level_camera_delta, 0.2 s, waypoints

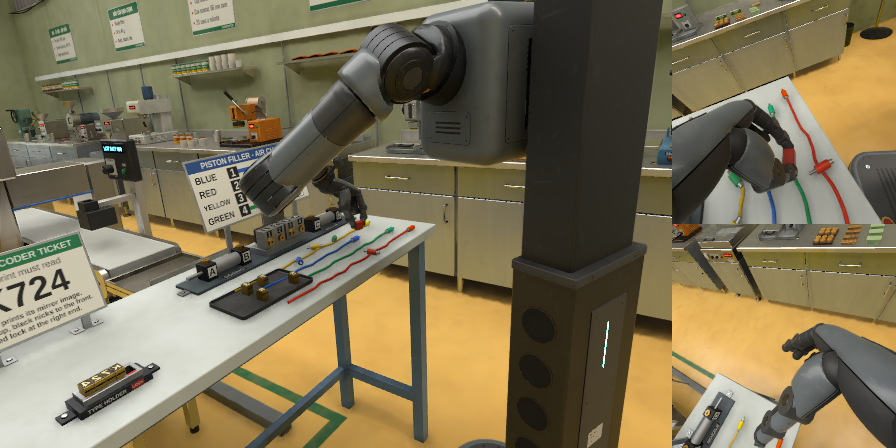R 305 98 1384, -73 68 4, 40 38 83, 96, tips 17 -13 122, 29 106 123, 6 107 125, -18 107 121. L 28 361 1154, 23 93 -28, -58 -10 -81, 6, tips 16 -30 123, 25 -61 125, 6 -44 65, -13 -41 58. Base. Camera 445, -2 30 95, 100 8 0

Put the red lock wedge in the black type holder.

R500499500500500500500 L428488409499462499494t503485496i499515495m500499499r500499499 B500500500
